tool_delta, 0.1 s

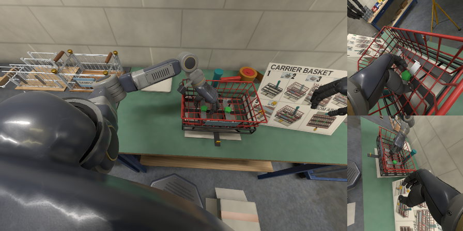R 478 339 235, 0 100 0, -74 0 67, 30, tips 15 24 124, 21 70 125, 4 69 125, -13 70 122, -27 72 109. L 144 507 352, 0 100 -1, -90 1 45, 55, tips 15 -11 124, 24 -81 126, 6 -82 125, -10 -40 63, -22 -40 57. Base. Head 28 58. Camera 617, 0 85 53, 100 0 0

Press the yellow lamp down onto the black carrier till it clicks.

R500500500500500500499t500500500i500499500m500500500r500500500l500501500 L500500500500500500501t500500500i500500500m500500500r500500501l500500502 B500500500
